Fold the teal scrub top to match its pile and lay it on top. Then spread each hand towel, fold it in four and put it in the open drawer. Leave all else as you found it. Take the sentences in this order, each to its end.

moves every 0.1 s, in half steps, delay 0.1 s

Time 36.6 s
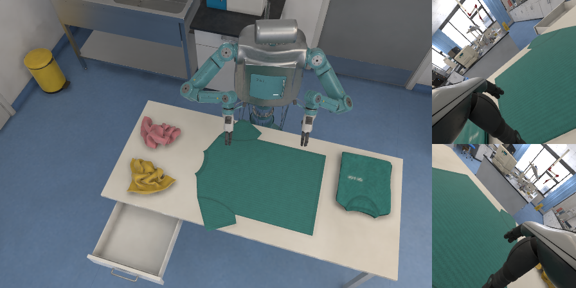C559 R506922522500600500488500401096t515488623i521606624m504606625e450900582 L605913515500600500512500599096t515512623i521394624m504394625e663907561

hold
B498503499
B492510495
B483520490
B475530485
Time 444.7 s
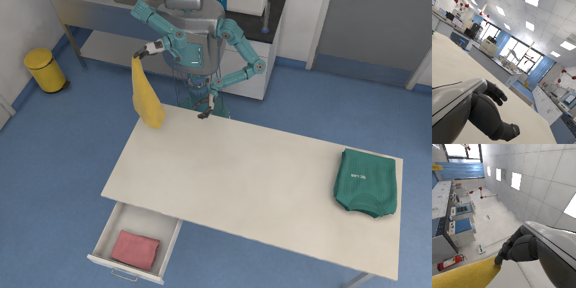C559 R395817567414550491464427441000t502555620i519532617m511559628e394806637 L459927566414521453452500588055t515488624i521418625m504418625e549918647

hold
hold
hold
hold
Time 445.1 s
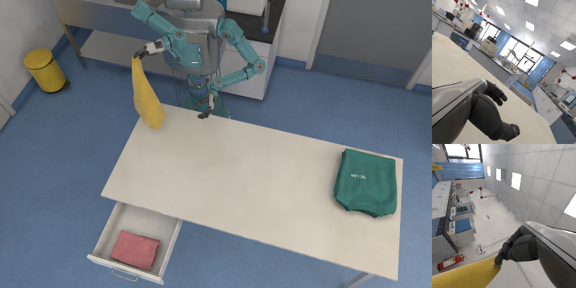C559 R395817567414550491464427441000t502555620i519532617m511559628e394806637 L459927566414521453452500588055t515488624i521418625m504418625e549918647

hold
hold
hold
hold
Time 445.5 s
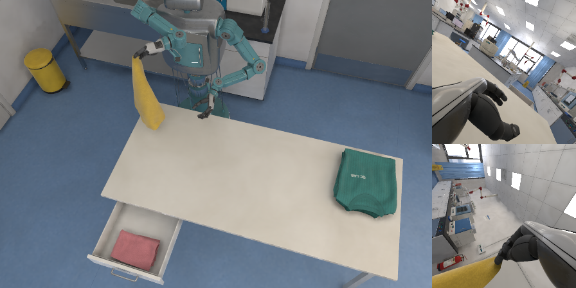C559 R395817567414550491464427441000t502555620i519532617m511559628e394806637 L459927566414521453452500588055t515488624i521418625m504418625e549918647

hold
hold
hold
hold
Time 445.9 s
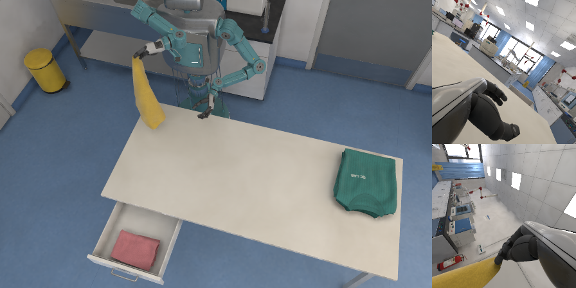C559 R395817567414550491464427441000t502555620i519532617m511559628e394806637 L459927566414521453452500588055t515488624i521418625m504418625e549918647

hold
hold
hold
hold
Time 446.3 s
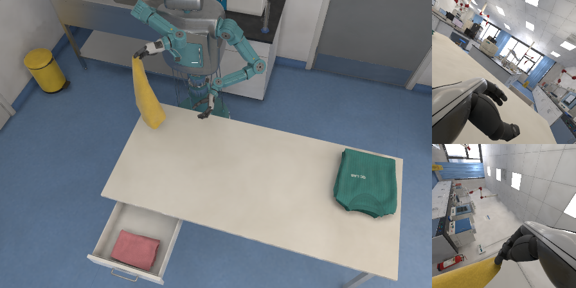C559 R395817567414550491464427441000t502555620i519532617m511559628e394806637 L459927566414521453452500588055t515488624i521418625m504418625e549918647

hold
hold
hold
hold
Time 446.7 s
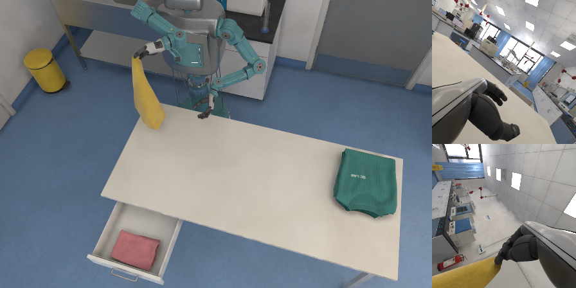C559 R395817567414550491464427441000t502555620i519532617m511559628e394806637 L459927566414521453452500588055t515488624i521418625m504418625e549918647

hold
hold
hold
hold
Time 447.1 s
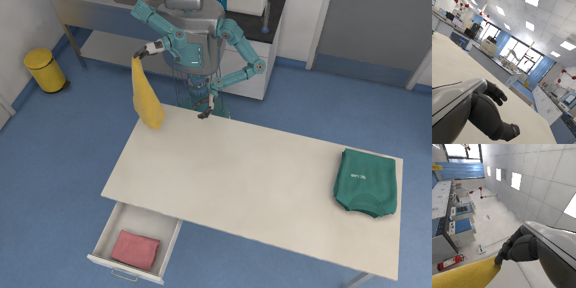C559 R395817567414550491464427441000t502555620i519532617m511559628e394806637 L459927566414521453452500588055t515488624i521418625m504418625e549918647

hold
hold
hold
hold
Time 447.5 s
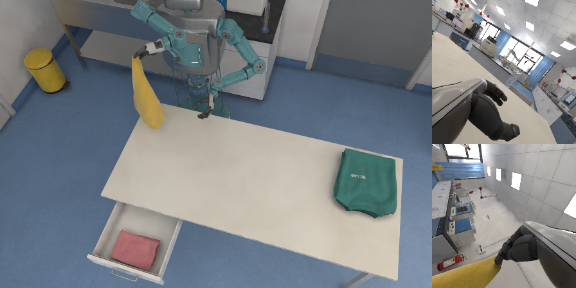C559 R395817567414550491464427441000t502555620i519532617m511559628e394806637 L459927566414521453452500588055t515488624i521418625m504418625e549918647

hold
hold
hold
hold
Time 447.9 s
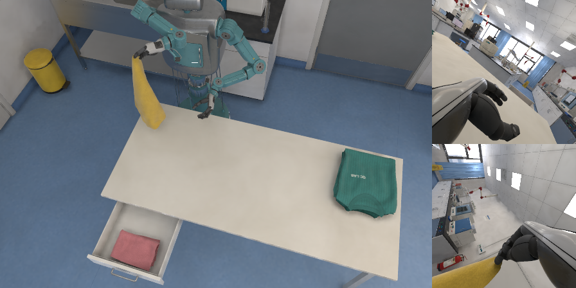C559 R395817567414550491464427441000t502555620i519532617m511559628e394806637 L459927566414521453452500588055t515488624i521418625m504418625e549918647

hold
hold
hold
hold
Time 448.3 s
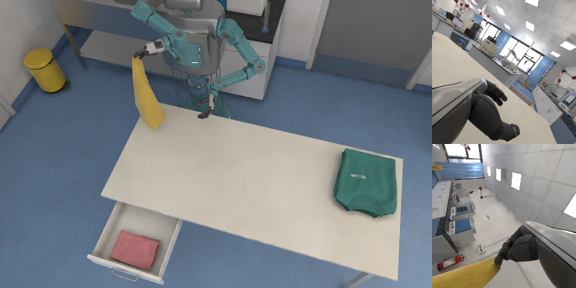C559 R395817567414550491464427441000t502555620i519532617m511559628e394806637 L459927566414521453452500588055t515488624i521418625m504418625e549918647

hold
B499505500
B498514500
B497525500
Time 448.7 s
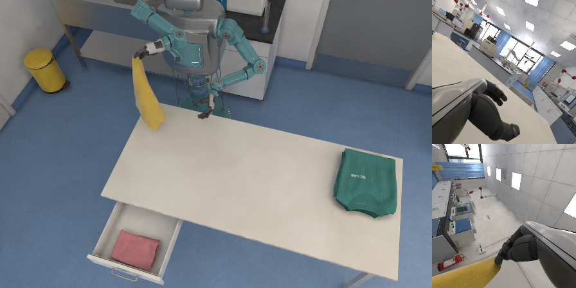C559 R396817567414550492464428441000t502555620i519532617m511559628e396806637 L460927566414521453452500588055t515488624i521418625m504418625e551918647

B496535500
B495543500
B493550500
B492557501
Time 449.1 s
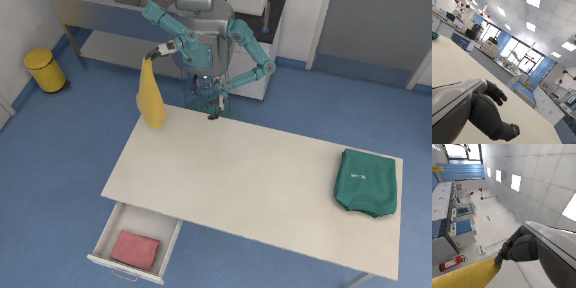C559 R415817564414550491464428441000t502555620i519532617m511559628e414806634 L479927563414521453452500588055t515488624i521418625m504418625e569918644

B492562501
B492565500
B492566500
B492566500
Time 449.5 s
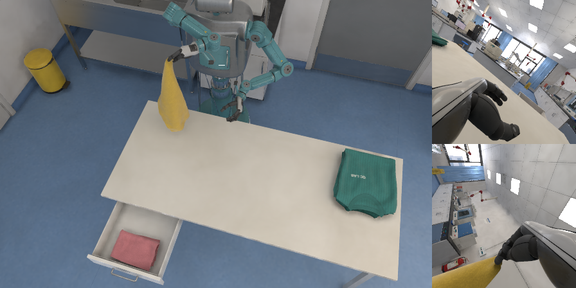C559 R444817560414550491464428441000t502555620i519532617m511559628e443806630 L508927559414521453452500588055t515488624i521418625m504418625e598918640

L500500500 B492565500
B492561500
B492556500
B493550500
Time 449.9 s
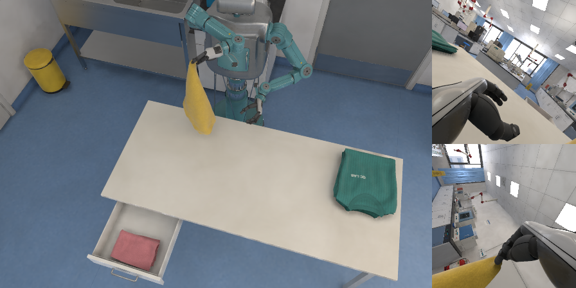C559 R472817556414550491464427441000t502555620i519532617m511559628e470806627 L535927555414521453452500588055t515488624i521418625m504418625e625918637

B495543500
B496535501
R496500499 B497526501
B498515500
